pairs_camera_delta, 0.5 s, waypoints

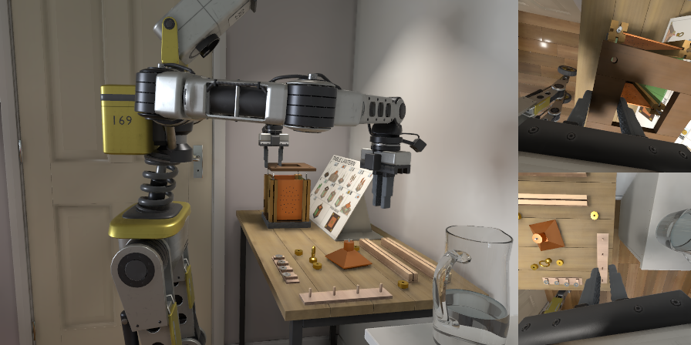R 284 68 851, -2 99 15, 42 14 -90, 16. L 54 -30 1425, -2 99 14, 99 0 13, 42. Base. Camera 1199, 2 -99 -14

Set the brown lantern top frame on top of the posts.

R: position x=+0 y=+0 z=+0 | L: position x=-5 y=+1 z=+41 rotation rx=+0.0 ry=+1.0 rz=+0.4 grip=-12 | base forward=+0 left=+0 turn_left=+0.0
